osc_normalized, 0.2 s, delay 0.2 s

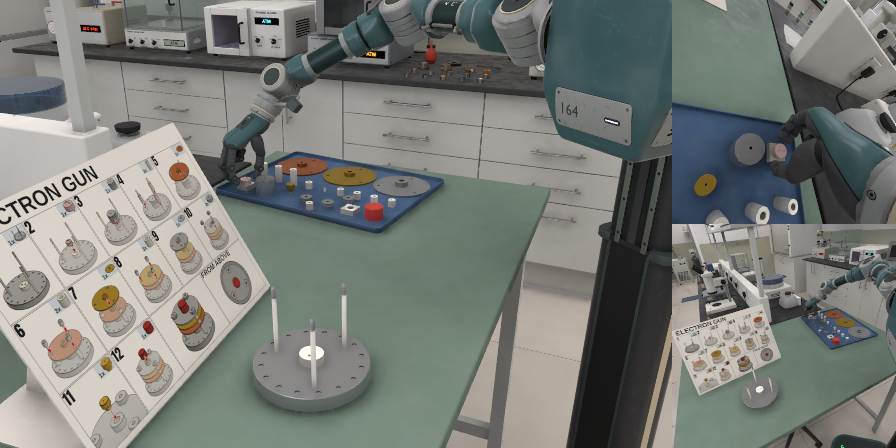R 389 -674 32, 0 0 -100, 100 9 0, 36, tips 15 21 125, 24 72 125, 6 72 125, -10 40 66, -21 39 60. Base. Camera 805 635 523, -40 -82 -41, -90 44 -1

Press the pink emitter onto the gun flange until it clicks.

[0.000, 0.000, 0.000, 0.000, 0.000, 0.000, 0.48, -0.001, 0.040, -0.001, -0.001, -0.034, -0.002, 0.000, -0.032, -0.003, 0.000, 0.000, 0.000, 0.000, 0.000, 0.000, 0.000, 0.000, 0.000]
